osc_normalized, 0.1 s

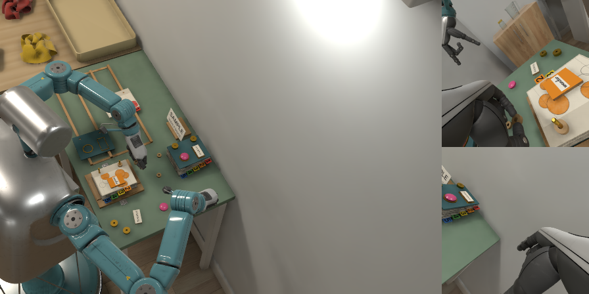R 468 -413 175, 0 0 -100, 100 -9 0, 72, tips 15 -12 123, 16 106 124, 6 44 74. L 459 -79 67, 0 0 -100, 11 99 0, 5, tips 17 -32 106, 18 -61 108, 6 -43 69. Base. Camera -159 -864 1665, 47 33 -82, 70 -70 12

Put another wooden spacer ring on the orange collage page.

[0.000, 0.000, 0.000, 0.000, 0.000, 0.000, -0.49, 0.000, 0.000, 0.000, 0.000, 0.000, 0.000, 0.000, 0.000, 0.000, -0.115, 0.066, 0.068, -0.001, -0.004, -0.105, 0.93, 0.000, 0.000, 0.000, 0.000, 0.000, 0.000, 0.000, 0.000, 0.000, 0.000, 0.000, 0.000]
